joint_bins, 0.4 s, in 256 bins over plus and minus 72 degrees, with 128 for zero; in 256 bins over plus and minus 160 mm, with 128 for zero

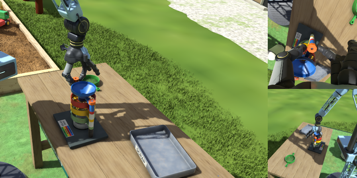R joints -39 30 26 126 -26 30 -1, 309 451 981, 0 0 -100, 8 100 0, 32, tips 0 -32 175, 30 116 163, 0 24 177, -30 116 164. Torso joints 584. Base. Camera 1096 -392 1652, -41 75 -52, 83 54 12

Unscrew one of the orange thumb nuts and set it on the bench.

110 125 107 128 148 124 190 47 128 131 128 128 135 122 128 128 129 128 135 122 128 128 128 128
